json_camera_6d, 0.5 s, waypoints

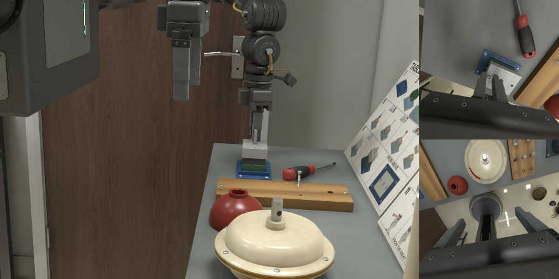R -33 -83 801, -4 96 29, -11 28 -95, 110. L 111 -11 1305, -4 96 29, 13 29 -95, 14. Base. Camera 444, 4 -96 -29
{"right": {"position": [-0.033, -0.083, 0.801], "rotation": [0.993, 0.067, -0.092, -0.108, 0.280, -0.954], "gripper": 0.110}, "left": {"position": [0.111, -0.011, 1.305], "rotation": [0.991, -0.001, 0.131, 0.126, 0.291, -0.948], "gripper": 0.014}, "base": [0.000, 0.000, 0.000]}

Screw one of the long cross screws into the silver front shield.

{"right": {"position": [-0.033, -0.083, 0.801], "rotation": [0.993, 0.067, -0.093, -0.108, 0.280, -0.954], "gripper": 0.110}, "left": {"position": [0.111, -0.011, 1.305], "rotation": [0.991, -0.001, 0.131, 0.126, 0.291, -0.948], "gripper": 0.000}, "base": [0.000, 0.000, 0.000]}
